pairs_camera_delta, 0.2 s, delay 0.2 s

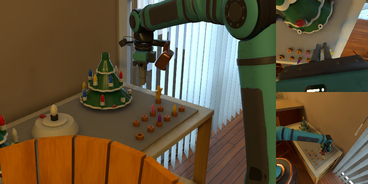R 18 -43 1383, -1 92 40, 27 -38 88, 12. Camera 613, 2 -92 -40

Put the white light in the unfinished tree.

position x=-48 y=+5 z=+26 rotation rx=+0.1 ry=-0.2 rz=+0.3 grip=-3
